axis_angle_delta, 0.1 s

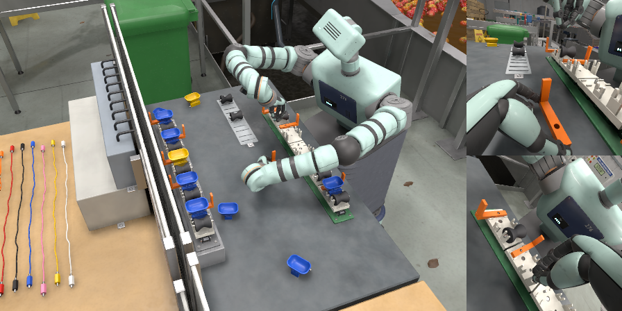R 419 -55 991, 0 0 -100, -100 3 0, 0, tips 13 37 104, 19 45 106, 3 42 105. L 497 48 871, -76 14 -63, 18 98 0, 49, tips 12 2 105, 12 -82 106, 5 -38 53. Base. Camera 1245 803 1904, -43 -59 -68, -79 61 -2

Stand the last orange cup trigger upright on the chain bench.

right position: 0.0 0.0 0.0; rotation: -0.96 -0.27 0.02 0.1; thumb: 0.1 0.4 -0.1; index: -0.1 -0.2 -0.1; middle: 0.0 -0.1 -0.1
left position: 0.0 0.0 -0.8; rotation: 0.88 0.46 -0.12 0.2; gripper: 3.4; thumb: 0.1 -1.2 0.2; index: 0.0 1.2 0.1; middle: 0.0 0.0 0.0
base: 0.0 0.0 0.0
